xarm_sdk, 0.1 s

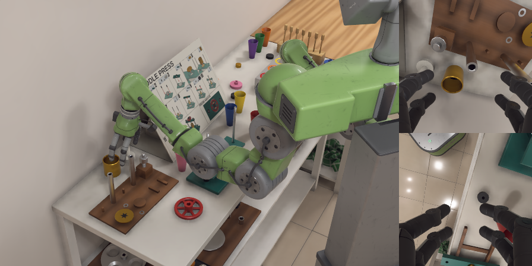R 540 -74 150, 0 1 -100, 56 83 1, 39, tips 18 -28 146, 18 28 146, -18 28 147, -18 -27 147. L 538 492 148, 11 17 -98, -82 57 0, 92, tips 19 56 147, 18 -52 147, -18 -52 147, -18 52 147. Base. Camera -742 686 1216, 74 -26 -62, -32 -95 1
right.set_servo_cartesian([540.0, -74.5, 149.9, 179.6, -0.2, 146.3])
right.set_gripper_position(266)
right.move_thumb(18.4, -28.0, 146.5)
right.move_index(18.4, 27.5, 146.4)
right.move_middle(-18.4, 27.6, 146.8)
right.move_ring(-18.4, -27.4, 147.0)
left.set_servo_cartesian([538.0, 492.0, 148.2, 179.8, 11.5, -125.0])
left.set_gripper_position(619)
left.move_thumb(18.7, 56.1, 147.2)
left.move_index(18.4, -51.7, 146.8)
left.move_middle(-18.4, -52.0, 146.9)
left.move_ring(-18.4, 52.3, 147.0)
base.move(0.0, 0.0, 0.0)

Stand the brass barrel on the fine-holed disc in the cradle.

right.set_servo_cartesian([539.8, -74.5, 149.8, 179.7, -0.2, 146.3])
right.move_thumb(18.4, -27.6, 146.9)
right.move_index(18.4, 28.0, 146.8)
right.move_middle(-18.4, 27.9, 147.0)
right.move_ring(-18.4, -27.7, 147.1)
left.set_servo_cartesian([570.2, 512.3, 131.8, 180.1, 12.0, -125.0])
left.set_gripper_position(517)
left.move_thumb(18.7, 49.1, 147.2)
left.move_index(18.4, -41.7, 146.9)
left.move_middle(-18.4, -42.0, 146.9)
left.move_ring(-18.4, 42.4, 147.0)
base.move(0.0, -0.1, 0.0)
